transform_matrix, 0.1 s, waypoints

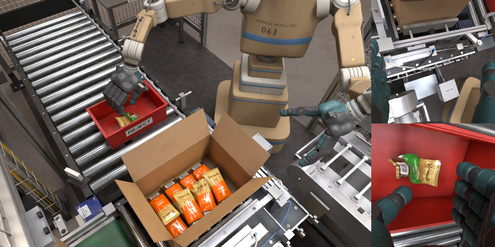R 527 -672 128, 26 -24 -94, 77 -53 35, 68, tips 0 -48 180, 43 46 184, 14 46 184, -14 46 184, -43 46 184. L 701 33 268, 9 -65 -76, -85 -45 28, 156, tips 0 97 180, 43 -93 183, 14 -93 183, -14 -93 183, -43 -93 183. Camera 1286 -277 1054, -59 -9 -80, -14 99 0
right matrix: 0.575 0.774 0.264 0.527 0.817 -0.526 -0.237 -0.672 -0.045 0.352 -0.935 0.128; gripper: 0.068; thumb: 0.000 -0.048 0.180; index: 0.043 0.046 0.184; middle: 0.014 0.046 0.184; ring: -0.014 0.046 0.184; little: -0.043 0.046 0.184
left matrix: 0.521 -0.849 0.086 0.701 -0.620 -0.446 -0.645 0.033 0.586 0.283 -0.759 0.268; gripper: 0.156; thumb: 0.000 0.097 0.180; index: 0.043 -0.093 0.183; middle: 0.014 -0.093 0.183; ring: -0.014 -0.093 0.183; little: -0.043 -0.093 0.183

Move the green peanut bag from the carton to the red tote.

right matrix: 0.575 0.775 0.263 0.529 0.817 -0.527 -0.236 -0.682 -0.044 0.350 -0.936 0.178; gripper: 0.069; thumb: 0.000 -0.049 0.180
left matrix: 0.523 -0.848 0.091 0.702 -0.621 -0.452 -0.640 0.034 0.583 0.278 -0.763 0.268
